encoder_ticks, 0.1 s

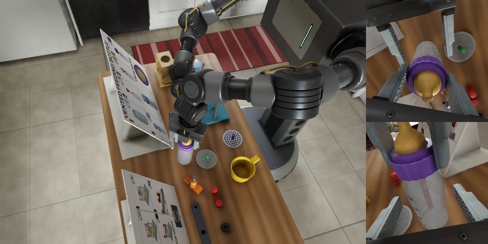R joints 61 4 -85 70 -13 1 -121, 594 204 74, 26 91 -31, 96 -28 0, 80. L joints 112 19 -129 85 -59 23 -157, 598 222 135, 0 -1 -100, -75 67 -1, 57. Torso joints 706. Camera 791 629 983, -21 -49 -85, -94 33 4
2737,2094,1084,2847,1900,2057,675,80,3320,2266,578,3014,1373,2311,266,57,706

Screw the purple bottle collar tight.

2755,2182,1098,2977,1870,2017,708,80,3320,2266,578,3015,1373,2310,266,47,706
